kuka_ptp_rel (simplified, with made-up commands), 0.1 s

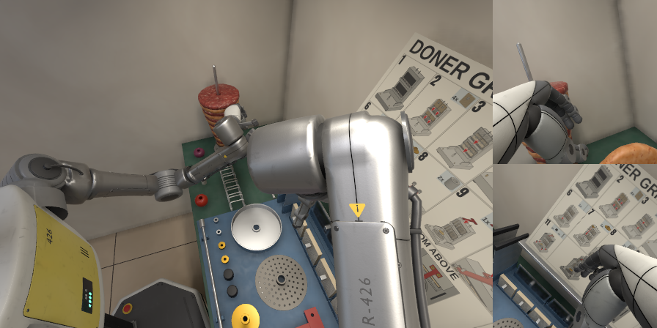R joints 89 59 -43 95 -107 100 -130, 620 -171 510, 0 0 -100, 100 0 0, 104, tips 9 -10 133, 25 112 135, 7 113 135, -11 113 131. L joints 39 14 -8 92 -39 -97 80, 731 382 281, 49 27 -83, -17 -90 -39, 33, tips 15 -26 134, 25 -75 136, 7 -76 136, -11 -76 131. Torso joints 689. Base. Camera 400 -318 899, 28 60 -75, 88 -46 -4

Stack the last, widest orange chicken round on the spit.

L: PTP_REL {A1 0.72, A2 -0.49, A3 1.96, A4 -1.33, A5 2.99, A6 0.20, A7 0.58}
L: GRIP(32.6)
